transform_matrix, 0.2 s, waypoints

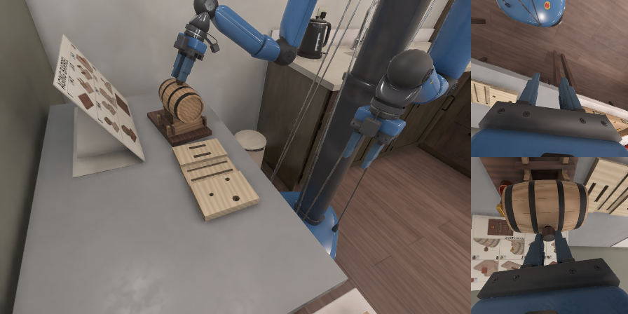R 503 -317 211, 48 6 -87, -17 99 -2, 25. L 279 226 158, 12 0 -99, -3 100 0, 40. Base. Camera 836 403 515, -51 -59 -63, -80 59 9
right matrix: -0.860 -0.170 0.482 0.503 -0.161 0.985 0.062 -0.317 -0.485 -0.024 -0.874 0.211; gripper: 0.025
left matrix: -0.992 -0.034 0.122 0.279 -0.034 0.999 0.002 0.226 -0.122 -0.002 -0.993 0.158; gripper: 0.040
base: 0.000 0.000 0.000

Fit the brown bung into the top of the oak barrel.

right matrix: -0.875 -0.171 0.453 0.504 -0.157 0.985 0.068 -0.318 -0.458 -0.012 -0.889 0.189; gripper: 0.000
left matrix: -0.992 -0.034 0.118 0.283 -0.034 0.999 0.004 0.224 -0.118 0.000 -0.993 0.157
